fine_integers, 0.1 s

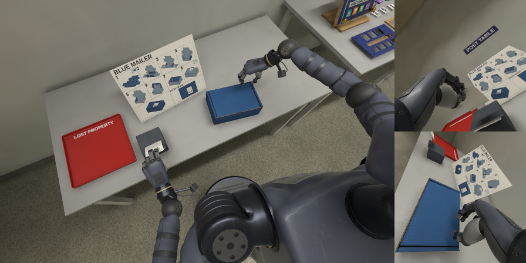R 609 -100 158, 0 0 -100, 31 95 0, 30, tips 15 25 124, 24 69 125, 6 69 125, -10 40 66, -21 40 59. L 343 391 187, 84 19 -51, -49 -11 -86, 0, tips 15 -41 124, 24 -52 125, 6 -52 125, -10 -43 56, -22 -42 51. Base. Camera 116 264 880, 37 -8 -92, -22 -98 -1
60929,-9951,15771,4923,31019,27,2961,1548,2466,12441,2365,6911,12538,623,6941,12516,-998,4016,6649,-2120,3958,5934,34311,39094,18681,-17228,13768,-7869,0,1533,-4072,12358,2368,-5234,12452,629,-5167,12514,-1031,-4291,5555,-2209,-4224,5063,0,0,0

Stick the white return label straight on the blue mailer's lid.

60959,-9951,15729,4935,31043,3,3006,1536,2471,12444,2365,6904,12540,626,6912,12538,-1000,4020,6666,-2179,3966,5932,36991,36073,19009,-17374,14233,-7609,0,1540,-4888,12064,2263,-4802,12277,532,-4675,12285,-1065,-4239,5610,-2169,-4222,5064,0,0,-1
